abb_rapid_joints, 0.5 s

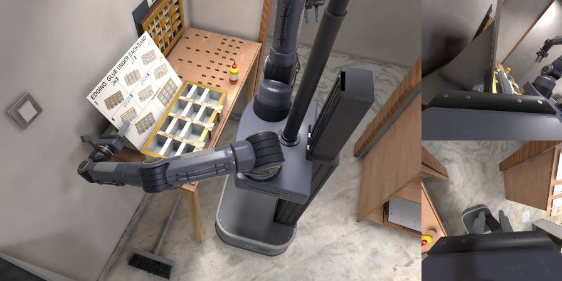R joints 99 -22 3 109 -17 71 9, -27 -495 1167, -34 -3 -94, -93 16 33, 31. L joints 28 79 29 41 34 93 -86, 612 133 999, -11 -99 0, -86 9 50, 27. Torso joints 578. Base. Camera 85 693 1879, 16 -54 -83, -96 -27 -2
T_ROB_R: MoveAbsJ [99.2,-22.2,3.2,108.7,-17.5,70.5,9.0], vmax, fine, tool0;
T_ROB_R: g_MoveTo 31.0;
T_ROB_L: MoveAbsJ [27.7,79.2,29.4,41.0,34.2,93.2,-85.7], vmax, fine, tool0;
T_ROB_L: g_MoveTo 26.8;
Set_torso [577.5];
Set_base [0.0,0.0,0.0];

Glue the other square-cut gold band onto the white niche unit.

T_ROB_R: MoveAbsJ [99.2,-22.2,3.2,108.7,-17.4,70.5,8.9], vmax, fine, tool0;
T_ROB_L: MoveAbsJ [36.9,73.8,28.8,45.7,32.9,98.9,-87.9], vmax, fine, tool0;
T_ROB_L: g_MoveTo 43.8;
Set_base [0.0,-0.1,0.0];
